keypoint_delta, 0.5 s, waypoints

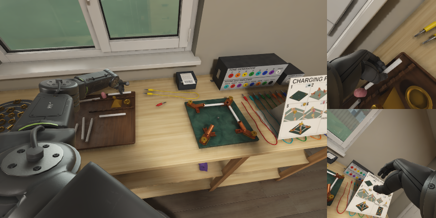R 488 258 156, 8 76 64, 10 -64 76, 28, tips 13 19 105, 20 59 105, 5 60 105, -8 34 55, -18 33 50. L -260 589 672, 0 100 0, 10 0 -99, 7, tips 13 -28 104, 20 -48 105, 5 -49 105, -8 -34 51, -18 -33 46. Base. Head 32 48. Camera 630, 0 74 67, 100 0 0

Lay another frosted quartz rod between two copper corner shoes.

R500500501500500498500501499t500500500i500499500r500500499l500500500 L507494498496500507498500492t501493498i499504499m500502498r500499498l500499498 B500500500
